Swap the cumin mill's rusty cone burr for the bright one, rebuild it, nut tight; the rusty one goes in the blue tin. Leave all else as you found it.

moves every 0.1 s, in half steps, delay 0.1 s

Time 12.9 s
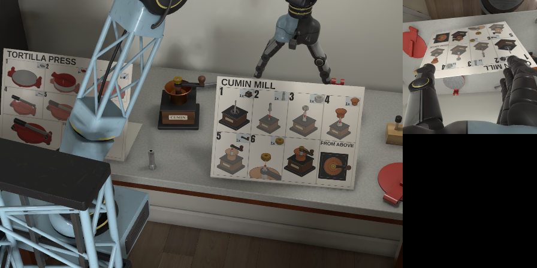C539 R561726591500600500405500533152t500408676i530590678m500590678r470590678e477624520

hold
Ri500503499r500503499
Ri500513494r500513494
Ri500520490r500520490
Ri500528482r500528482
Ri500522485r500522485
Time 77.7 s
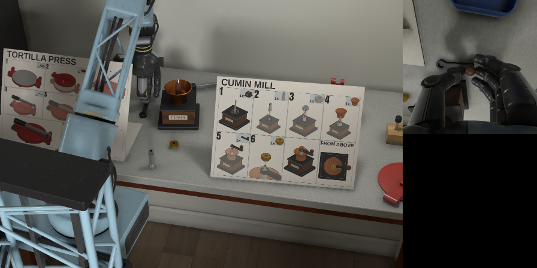C539 R452800667500600500513500599019t500479676i530516677m500522679r470516678e459652582

Rt500505499i500499500m500493498r500499500
Rt500508498i500498500m500491498r500498500
Rt500508497r500497499
Rt500505498m500494498r500499499
Rt500501499i500501500m500498499r500501500
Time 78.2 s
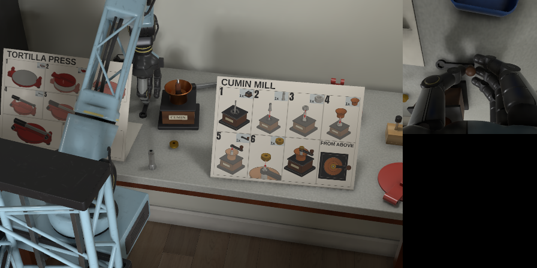C539 R452800667500600500513500599019t500480676i530515677m500522679r470515677e459653582

R500500500t500499500m500500499
R500500500500498500500t500499500i500502500r500503501
R500494500t500498500i500502500m500501500
R500472500i500503500r500503500
R500444500500498500500t500496500i500504500m500503500r500504500
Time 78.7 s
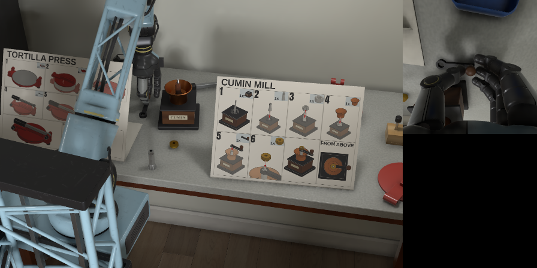C539 R452800667500600500513500599023t500478676i530517677m500524679r470517678e459652582

R499416498502486501500t500493500i500508500m500506500r500508500
R500396500502474501500t500491500i500511501m500508500r500511501
R503388497502458499500t500489500i500512501m500509500r500513501
R507388494502448499500t500489499i500513500m500510499r500513500
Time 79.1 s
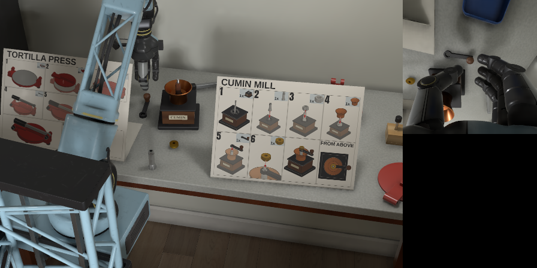C539 R452781667500600502499498600036t500471676i530526678m500530679r470526678e459645574

R525398478502440499500t500488500i500513500m500511499r500512500
R546412464502436501500t500488500i500513500m500512500r500512500
R567440450502436501500t500488500i500512500m500512500r500512500
R579468442501438502500t500487500i500512500m500512500r500512500e556480434
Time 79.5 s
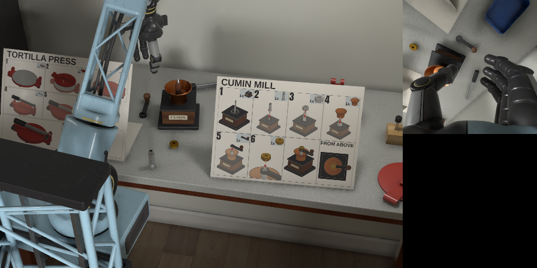C539 R459761662499600504456496590062t500458676i530541678m500543678r470540678e463636560

R588490436501442502500t500487500i500512500m500511500r500512500
R590498435501450502500t500487500i500512500m500512500r500512500
R566510448501464502500t500487500i500512500m500512500r500512500
R541518468501480502500t500487500i500512500m500512500r500512500
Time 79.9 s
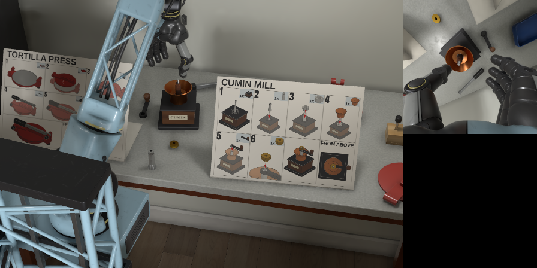C539 R474758650496600505427494568086t500446676i530553678m500554678r470553678e474632547

R519518486498492501500t500487500i500512500m500512500r500512500
R509510493t500488500i500511500m500511500r500512500
R501504498t500487500i500511500m500511500r500512500
Rt500486500i500511500m500511500r500512500
